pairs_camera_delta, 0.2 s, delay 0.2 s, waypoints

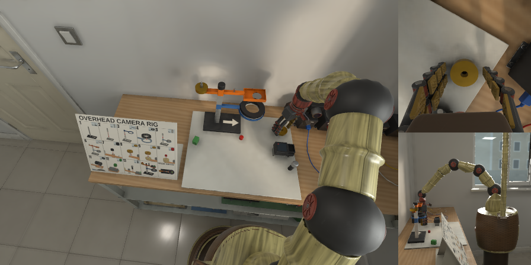R 438 -22 1029, 0 51 86, 92 -34 20, 72. Camera 1730, 0 -51 -86

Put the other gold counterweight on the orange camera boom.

position x=-1 y=+1 z=+0 rotation rx=-0.2 ry=-0.3 rz=-0.4 grip=-29
